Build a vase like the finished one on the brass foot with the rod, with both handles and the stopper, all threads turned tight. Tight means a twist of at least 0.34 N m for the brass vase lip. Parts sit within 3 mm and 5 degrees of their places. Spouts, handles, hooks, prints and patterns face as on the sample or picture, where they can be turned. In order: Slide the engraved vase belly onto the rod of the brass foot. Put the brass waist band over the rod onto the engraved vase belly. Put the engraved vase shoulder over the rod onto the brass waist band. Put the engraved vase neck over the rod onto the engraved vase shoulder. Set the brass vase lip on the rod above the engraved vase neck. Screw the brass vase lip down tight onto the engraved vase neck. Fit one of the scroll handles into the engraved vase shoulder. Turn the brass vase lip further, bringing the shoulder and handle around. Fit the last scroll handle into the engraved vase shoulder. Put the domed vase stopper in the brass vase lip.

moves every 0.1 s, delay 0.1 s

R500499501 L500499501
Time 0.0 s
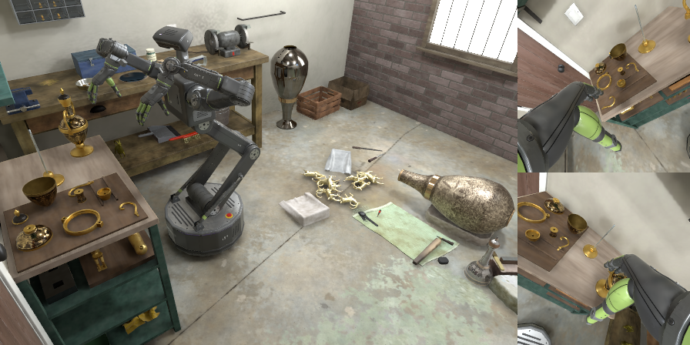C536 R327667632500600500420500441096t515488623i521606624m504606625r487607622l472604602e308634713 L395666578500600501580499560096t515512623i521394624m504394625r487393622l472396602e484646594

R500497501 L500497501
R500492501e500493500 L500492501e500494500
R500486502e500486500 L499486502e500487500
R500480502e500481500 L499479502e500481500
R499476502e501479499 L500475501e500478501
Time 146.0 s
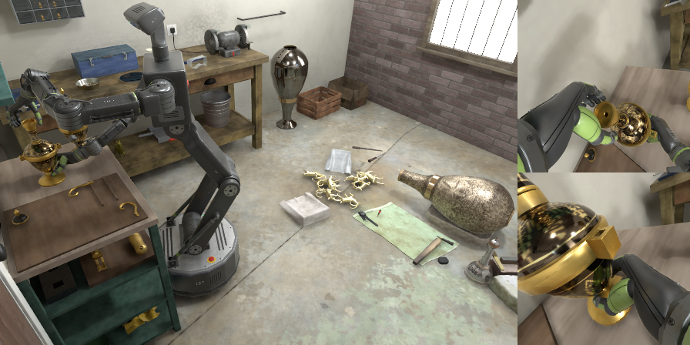C536 R261737584451545426417501555034t515520624i524568625m507569625r490543556l478542551e337704673 L262673585501600499600499509069t515495624i521411626m504411625r488411622l472409609e338637531

L499499500499448500500e485489545
L500499499499452499500t500495500i500504500m500505500r500505500l500505500
L501499500500467500500t500495500i500504500m500505500r500505500l500504500
L501500500500484500500t500495500i500505500m500505500r500505500l500504500
Lt500496500m500505500r500505500l500504500
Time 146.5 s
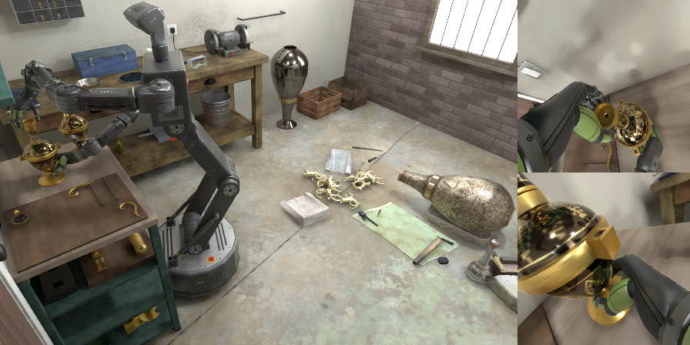C536 R261737584451545425417501555034t515520624i524568625m507569625r490543556l478542551e337704673 L261673585500600499560501580058t515490624i521416626m504417625r488417622l472416609e331632551

Lt500496500i500505500m500505500r500505500l500504500
L501499499500502500500t500501500i500505500m500505500r500505500l500504500
L501499500500508500500i500505500m500500499r500505500l500504500
Rt503543483 L502499501500527499500t500499500i500501500m500501500r500504500l500504500
L502500501500545499500t500486498i500505499m500503499e512501458
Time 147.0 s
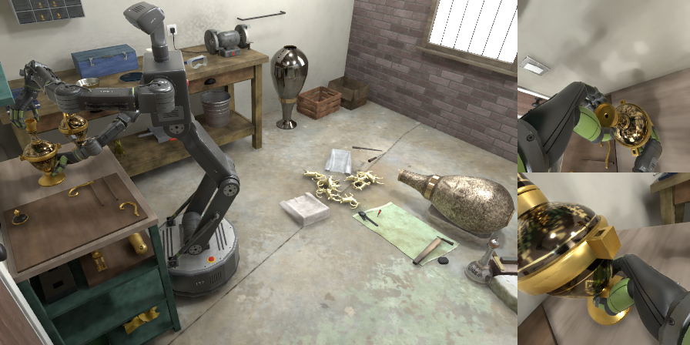C536 R261737584451545425417501555034t515520624i524568625m507569625r490543556l478542551e337704673 L261673585500600498560501580051t516488624i521422626m504422626r488424622l472423609e331632551

L503500501501553500500t501476496i500511498m500507499
L503499500501554500500t502470494i500516497m500509498
L502499500501553500500t501473494
L502499500501551500500t501472494i499518497m501512498r500502500l500502500e513512475
Re501499498 L502499500501549500500
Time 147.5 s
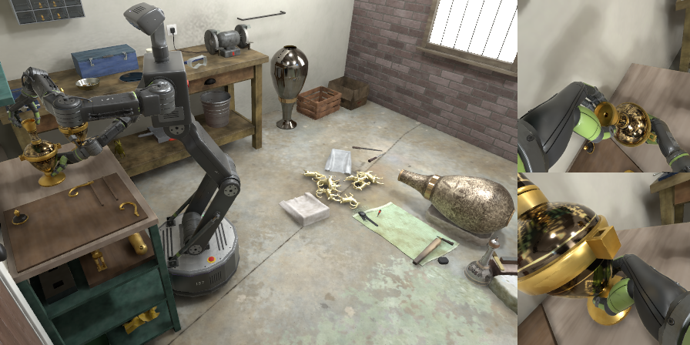C536 R261737584451545426417500556034t515520624i524568625m507569625r490543556l478542551e337705673 L262673585501600498600499500047t516484624i522422625m504421625r488427622l472425609e339636530

L502499500501548500500
L502499500501548500500m500512497
L502500500500547500500
L502499500500545500500
L502499500500541500500
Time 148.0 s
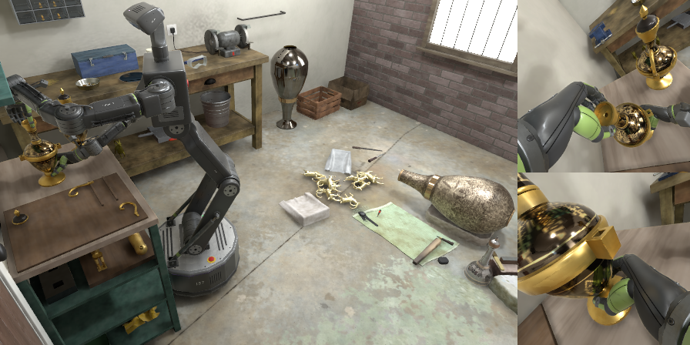C536 R261737584451545426417500556034t515520624i524568625m507569625r490543556l478542551e338704673 L262674585501600498563498423047t516483624i521422626m503421626r488429622l472427609e339641529

L501499499500537500500
L502499500500530500500
L502499500500517500500
hold
hold
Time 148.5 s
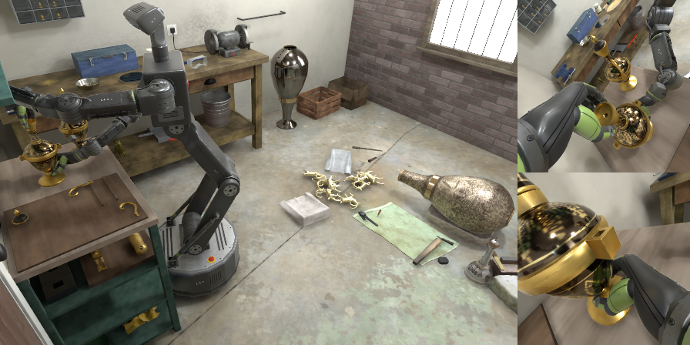C536 R261737584451545426417501556034t515520624i524568625m507569625r490543556l478542551e338704673 L262673584501600499510499401047t516484625i521422626m503422626r488429622l472427609e333638545

Lt501476495i500515498m501510498
L502499501500498500500t500490498i500506499m501504499
L502499501500494500500t500501500i500499500m500499500r500499500l500499500
L501500500499489500500t500502500i500497500m500497500r500497500l500497500
L501500500499476501500t501504500i500495500m500495500r500495500l500495500
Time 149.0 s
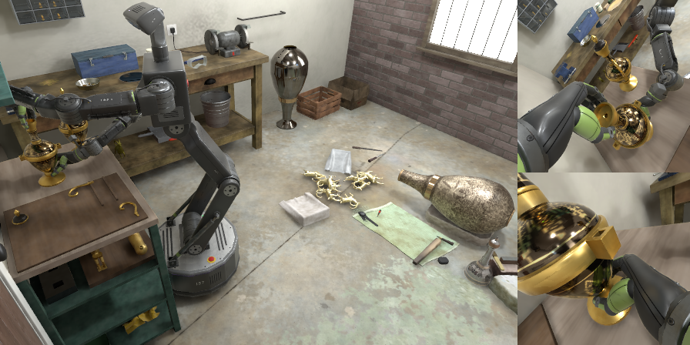C536 R261737584451545426417501556034t515520624i524568625m507569625r490543556l478542551e338704673 L263673585502600499515499401050t514486624i521421626m503421626r488428622l472427609e333639544

L500500501500463501500t502512500i500488500m500488500r500483500l500484499e515507461
L501499500500457500500t501511500i500491500m500492500r500485500
L500499501500455500500t500506500i500495500
L500498502500455501500t499500500
L500499502501454500500m501501500e503498494
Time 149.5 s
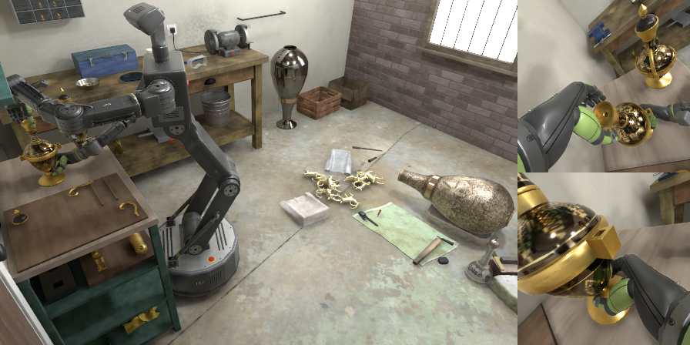C536 R261737584451545426417500556034t515520624i524568625m507569625r490543556l478542551e337705673 L262674585501600498575498434071t515497625i521411626m503411626r488411622l472410609e340640528

L499499501501453500500
L498500501500450500500l500499500
L498498501500448500500
L499499501500448500500
L499499500499447500500t500496500i500503500m500505500r500504500l501507501e485487538
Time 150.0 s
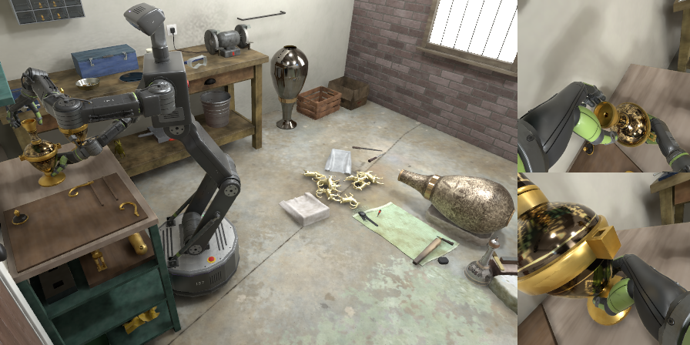C536 R261737584451545426417500555034t515520624i524568625m507569625r490543556l478542551e337705673 L261673585501600499598499519069t515496625i521411626m504411626r488411622l472409608e338637531

L499499500499448500500
L500498500499452500500t500496500i500503500m500505500r500504500l500506500
L502501500500468499500t500496500i500503500m500505500r500505500l500504500
L502500500500484500500t500496500i500504500m500505500l500504500
Lt500496500m500506500r500505500l500505500
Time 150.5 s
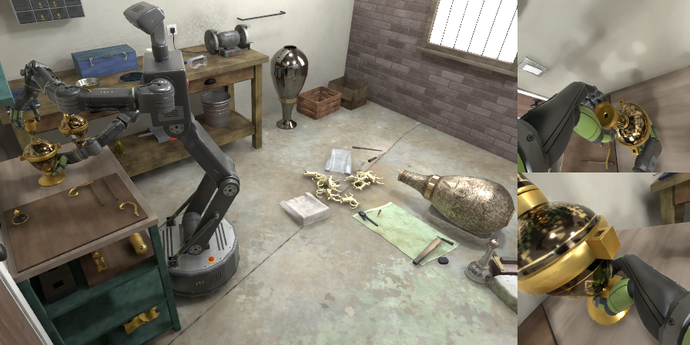C536 R261737584451545425417501555034t515520624i524568625m507569625r490543556l478542551e338704673 L261673585500600499558501582059t515490625i521415626m504418626r488417622l473418609e331633551

L501500499500500500500t500496500i500504500m500506500r500505500l500504500
L501499499500503499500t500496500i500504500m500500499r500505500l500504500
L501499500500508499500t500496500i500504500r500505500l500505500
L501499501500526500500t500501500i500505500r500506500e506498475
L501500500500544500500i500505500r500506500l500505500
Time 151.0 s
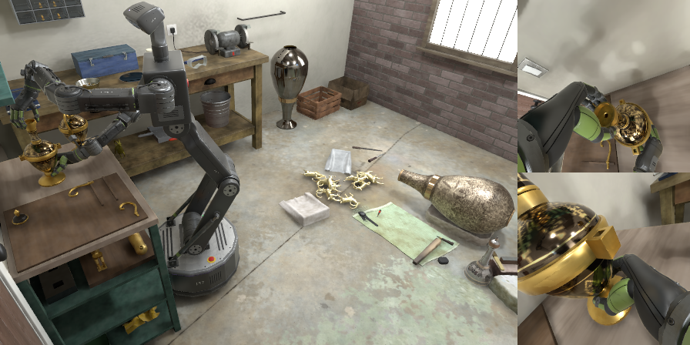C536 R261737584451545425417501555034t515520624i524568625m507569625r490543556l478542551e338704673 L261673585501600499564501577051t516486625i521420626m504420625r488425622l473425609e331633551

Rt504543482 L503499499501553500500t500493499i500503499m500502500r500500499l500498500
L503499500501555500500t500480497i500508499m500505500
L503499501501555500500t501469494i500513498m500507499e516508465
L502499500501553500500t501471493i500516497m500508498r500499500
Re500500497 L502499500501551500500t501471493i499518497m500510498r500502500l500501500e509507484
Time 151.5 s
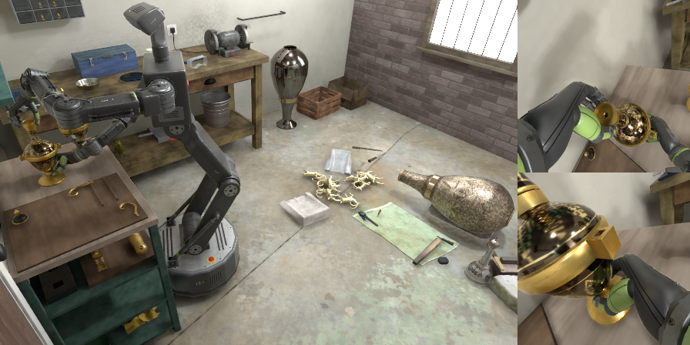C536 R261737584451545426417500556034t515520624i524568625m507569625r490543556l478542551e337705673 L262674585501600498600499490048t516483624i521421626m504420625r488426621l473424609e339636530

L501499500501547500500i499519497
L501499500501545500500
L501499500500545500500
L502499500500544501500
L502499500500540501500
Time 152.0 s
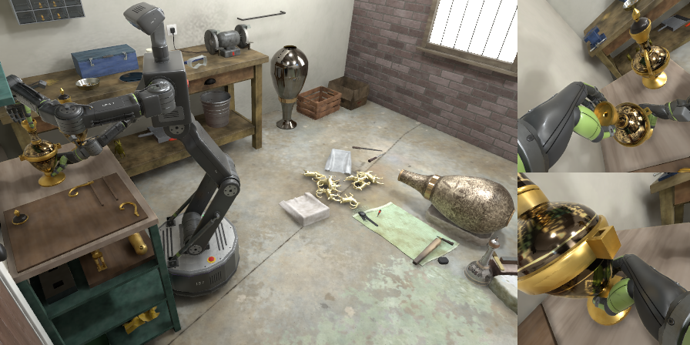C536 R261737584450545426417500556034t515520624i524568625m507569625r490543556l478542551e337704673 L262674585502600499558498418047t516483625i521421626m504421625r488428621l472425609e339641529

Re500500499 L501499500500537500500e484489537
L501499500500531500500
L501499501500519501500
hold
hold
